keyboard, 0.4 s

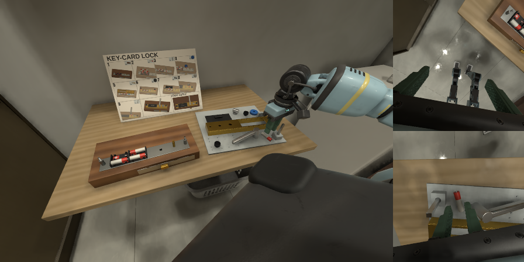R 301 389 425, 0 100 0, -88 0 -47, 25. L -292 166 22, 0 100 0, 76 0 65, 110. Base. Head -40 43. Camera 449, 0 69 73, 100 0 0

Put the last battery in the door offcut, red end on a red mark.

R> f3
